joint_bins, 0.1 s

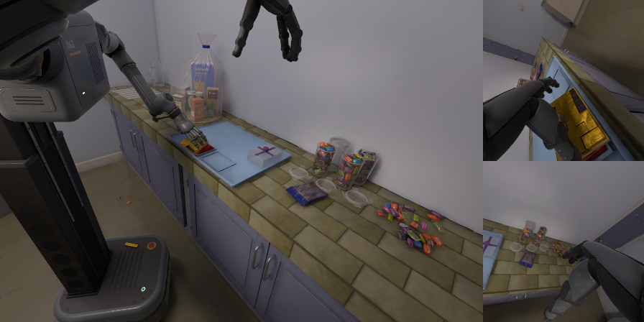R joints 81 78 -44 97 -98 88 -143, 566 -205 1292, 1 0 -100, 100 0 1, 96, tips 17 -11 123, 29 104 124, 6 105 125, -18 105 121. L joints -19 83 -40 118 -28 -12 45, 387 306 814, 38 26 -89, -54 84 1, 96, tips 17 37 106, 32 -130 107, 6 -131 108, -21 -131 104. Torso joints 716. Base. Camera 423 -712 1345, 19 82 -54, 98 -17 8

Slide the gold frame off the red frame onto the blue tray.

128 128 128 128 128 128 128 255 128 128 128 128 128 128 128 128 128 128 128 128 130 127 126 127 128 128 127 255 128 128 128 128 128 128 128 128 128 128 128 128 128 128 128 128
